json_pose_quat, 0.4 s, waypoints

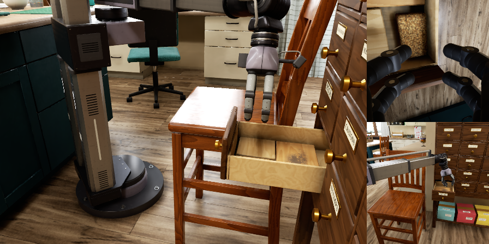R 76 -925 788, -24 -24 -94, -67 -67 34, 34, tips 18 -25 147, 18 25 147, -18 25 147, -18 -25 147. Camera -382 -1395 1069, 45 79 -42, 87 -50 -1
{"arm": {"position": [0.076, -0.925, 0.788], "rotation": [0.158, 0.910, -0.377, -0.067], "gripper": 0.034, "thumb": [0.018, -0.025, 0.147], "index": [0.018, 0.025, 0.147], "middle": [-0.018, 0.025, 0.147], "ring": [-0.018, -0.025, 0.147]}}

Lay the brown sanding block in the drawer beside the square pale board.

{"arm": {"position": [0.055, -0.908, 0.783], "rotation": [0.128, 0.915, -0.380, -0.052], "gripper": 0.043, "thumb": [0.018, -0.032, 0.147], "index": [0.018, 0.032, 0.147], "middle": [-0.018, 0.032, 0.147], "ring": [-0.018, -0.032, 0.147]}}
